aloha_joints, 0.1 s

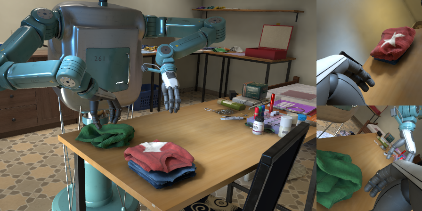R joints 59 43 -51 95 103 -80 -66, 456 -155 112, -4 13 -99, -25 96 14, 39, tips 15 20 124, 21 74 125, 4 74 125. L joints 104 40 -118 135 26 -70 98, 450 107 123, 13 -4 -99, -95 27 -14, 40, tips 15 -19 124, 21 -74 125, 4 -75 125. Torso joints 253. Base. Camera 1295 -540 440, -79 55 -28, 56 83 4
[1.821, 0.701, -2.061, 2.353, 0.450, -1.215, 1.715, 0.42, 0.015, -0.019, 0.124, 0.021, -0.074, 0.125, 0.004, -0.075, 0.125, 1.026, 0.757, -0.889, 1.652, 1.790, -1.400, -1.148, 0.41, 0.015, 0.020, 0.124, 0.021, 0.074, 0.125, 0.004, 0.074, 0.125, 0.253, 0.000, 0.000, 0.000]

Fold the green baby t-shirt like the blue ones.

[1.820, 0.702, -2.062, 2.350, 0.449, -1.212, 1.714, 0.42, 0.015, -0.018, 0.124, 0.021, -0.074, 0.125, 0.004, -0.075, 0.125, 1.023, 0.755, -0.887, 1.646, 1.794, -1.399, -1.155, 0.42, 0.015, 0.019, 0.124, 0.021, 0.074, 0.125, 0.004, 0.074, 0.125, 0.253, -0.038, -0.024, 0.047]
